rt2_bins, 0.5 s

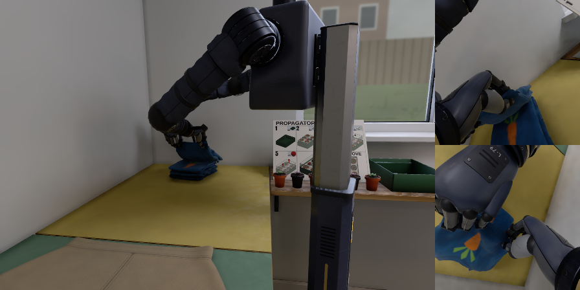R 626 -196 958, 7 -51 -86, -12 85 -51, 0, tips 16 42 123, 21 58 125, 4 57 125, -12 51 122, -28 54 109. L 502 -214 958, 6 -50 -87, -12 86 -50, 3, tips 16 -38 124, 21 -57 127, 3 -55 126, -13 -49 122, -28 -49 110. Base. Camera -203 848 1183, 50 -85 -17, -86 -50 -2

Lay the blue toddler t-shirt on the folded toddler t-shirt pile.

0 126 136 120 128 128 128 255 128 128 128 128 128 128 128 128 128 128 128 128 128 128 128 127 136 120 128 128 128 255 128 128 128 128 128 128 128 128 128 128 128 128 128 128 128 128 128 128
